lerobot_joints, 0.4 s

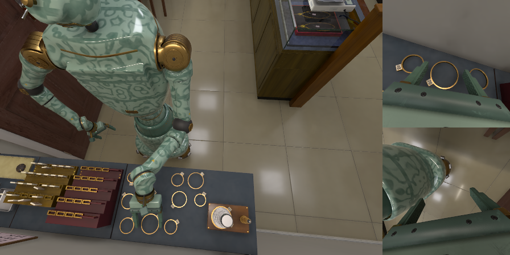R joints 6 55 -73 85 -138 31 0, 127 -320 546, -10 23 -97, 48 -84 -25, 110. L joints 31 4 -24 93 13 -81 -127, 625 145 881, 77 5 -64, 6 -100 1, 84. Torso joints 327. Base. Camera 539 338 1650, -40 -6 -92, -6 100 -4
{"right_j1.pos": 5.9, "right_j2.pos": 54.7, "right_j3.pos": -72.8, "right_j4.pos": 84.8, "right_j5.pos": -138.3, "right_j6.pos": 31.0, "right_j7.pos": -0.1, "right_grip.pos": 100, "left_j1.pos": 30.6, "left_j2.pos": 4.1, "left_j3.pos": -24.0, "left_j4.pos": 93.1, "left_j5.pos": 12.7, "left_j6.pos": -80.8, "left_j7.pos": -127.0, "left_grip.pos": 76, "t1.pos": 327.0, "forward.pos": 0.0, "left.pos": 0.0, "turn_left.pos": 0.0}

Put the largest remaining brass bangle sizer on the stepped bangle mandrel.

{"right_j1.pos": 5.9, "right_j2.pos": 54.7, "right_j3.pos": -72.8, "right_j4.pos": 84.8, "right_j5.pos": -138.3, "right_j6.pos": 31.0, "right_j7.pos": -0.1, "right_grip.pos": 100, "left_j1.pos": 30.2, "left_j2.pos": 4.6, "left_j3.pos": -25.0, "left_j4.pos": 91.3, "left_j5.pos": 11.3, "left_j6.pos": -78.0, "left_j7.pos": -126.4, "left_grip.pos": 76, "t1.pos": 327.0, "forward.pos": -0.1, "left.pos": 0.1, "turn_left.pos": 0.0}
